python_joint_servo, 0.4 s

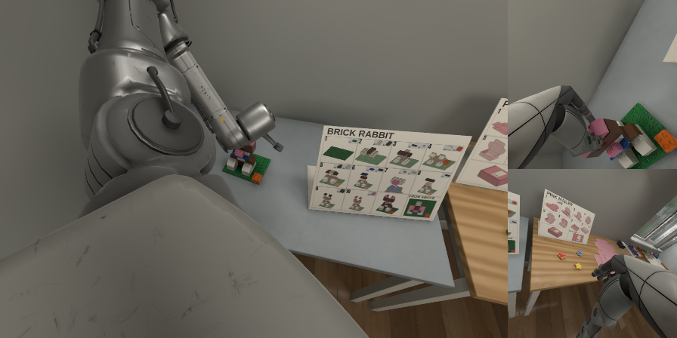R joints 23 47 -4 126 40 -100 34, 588 -381 355, 0 0 -100, 100 -2 0, 104, tips 9 -10 133, 25 112 135, 7 113 135, -11 113 131. L joints 59 90 -118 133 14 -78 114, 397 512 172, -22 34 -92, -85 -53 1, 14, tips 15 -28 134, 16 -70 135, 7 -48 68, -12 -47 60. Torso joints 828. Base. Head 55 55. Camera 96 60 766, 33 47 -82, 82 -57 0
right.servo_j([0.402, 0.813, -0.062, 2.192, 0.706, -1.744, 0.592])
right.gripper.move(0.104)
right.move_thumb(0.009, -0.010, 0.133)
right.move_index(0.025, 0.112, 0.135)
right.move_middle(0.007, 0.113, 0.135)
right.move_ring(-0.011, 0.113, 0.131)
left.servo_j([1.036, 1.571, -2.056, 2.329, 0.238, -1.358, 1.990])
left.gripper.move(0.014)
left.move_thumb(0.015, -0.028, 0.134)
left.move_index(0.016, -0.070, 0.135)
left.move_middle(0.007, -0.048, 0.068)
left.move_ring(-0.012, -0.047, 0.060)
torso.move(0.828)
base.move(0.000, 0.000, 0.000)
head.move(0.959, 0.961)

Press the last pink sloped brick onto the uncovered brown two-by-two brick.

left.servo_j([1.055, 1.565, -2.091, 2.322, 0.228, -1.349, 2.006])
left.gripper.move(0.000)
left.move_thumb(0.016, -0.055, 0.125)
left.move_index(0.021, -0.045, 0.126)
